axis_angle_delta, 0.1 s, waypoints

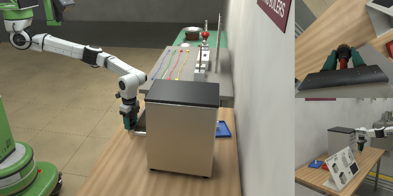R 941 -143 186, 1 0 -100, 41 91 0, 45. Base. Camera 1297 -1212 888, -22 87 -44, 97 23 -3

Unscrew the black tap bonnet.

position: -0.2 0.0 -0.1; rotation: -0.01 0.00 1.00 41.5; gripper: 3.6
base: 0.0 -0.1 0.0
